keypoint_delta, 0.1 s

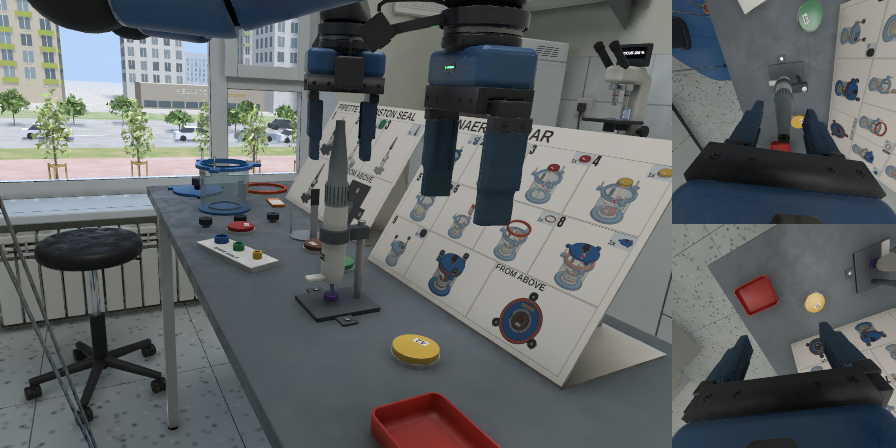R 117 88 423, 0 100 0, -24 0 97, 94. L 9 80 634, 0 100 0, 99 0 16, 56. Base. Camera 304, 1 27 96, 100 -5 0

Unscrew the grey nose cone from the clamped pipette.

R500500500 L499524500501501494500501507 B500500500
